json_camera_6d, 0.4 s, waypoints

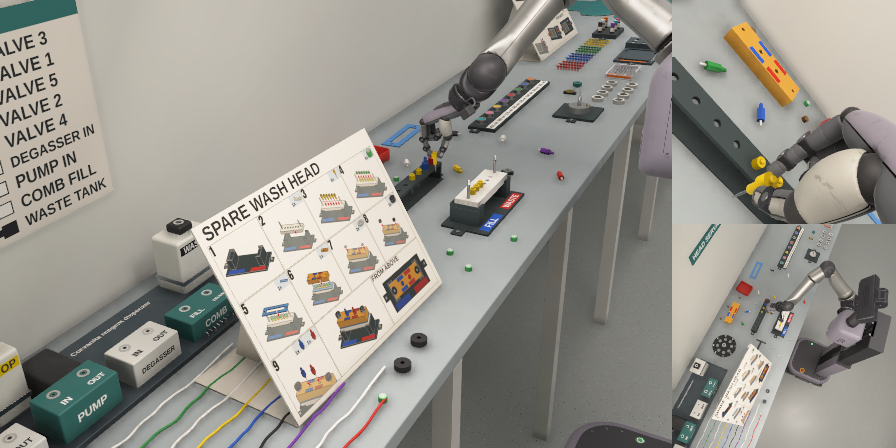R 202 -147 1567, 3 88 47, -85 -22 47, 2, tips 13 28 104, 13 50 105, 6 37 55, -9 35 49. Base. Camera 711, -5 -89 -45
{"arm": {"position": [0.202, -0.147, 1.567], "rotation": [-0.521, 0.415, -0.746, -0.853, -0.221, 0.473], "gripper": 0.002, "thumb": [0.013, 0.028, 0.104], "index": [0.013, 0.050, 0.105], "middle": [0.006, 0.037, 0.055], "ring": [-0.009, 0.035, 0.049]}, "base": [0.000, 0.000, 0.000]}

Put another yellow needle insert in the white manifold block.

{"arm": {"position": [0.291, -0.137, 1.545], "rotation": [-0.521, 0.412, -0.748, -0.854, -0.239, 0.463], "gripper": 0.000, "thumb": [0.014, 0.039, 0.101], "index": [0.015, 0.040, 0.102], "middle": [0.006, 0.038, 0.054], "ring": [-0.009, 0.036, 0.048]}, "base": [0.000, 0.000, 0.000]}
